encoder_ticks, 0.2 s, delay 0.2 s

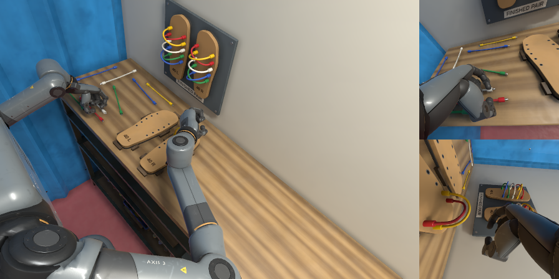R joints 56 54 -75 110 -18 -33 39, 630 4 137, 86 -1 -50, 19 93 30, 8, tips 17 29 108, 25 64 109, 6 44 75, -13 40 67. L joints -25 30 14 142 35 -82 42, 397 353 30, 2 -34 -94, -90 -41 13, 8, tips 17 -29 107, 25 -64 109, 6 -43 75, -13 -40 66. Torso joints 617. Base. Camera 166 -424 779, 51 42 -75, 75 -65 15
2684,2667,1191,3303,1838,1673,2495,8,17,29,108,25,64,109,6,44,75,-13,40,67,1758,2393,2208,3660,2444,1118,2523,8,17,-29,107,25,-64,109,6,-43,75,-13,-40,66,617,0,0,2048

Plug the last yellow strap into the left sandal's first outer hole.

2684,2667,1191,3303,1837,1673,2495,9,17,28,107,25,65,108,6,44,75,-13,41,67,1957,2474,2194,3520,2495,1062,2558,8,17,-29,107,25,-64,109,6,-44,75,-13,-41,66,617,0,0,2048
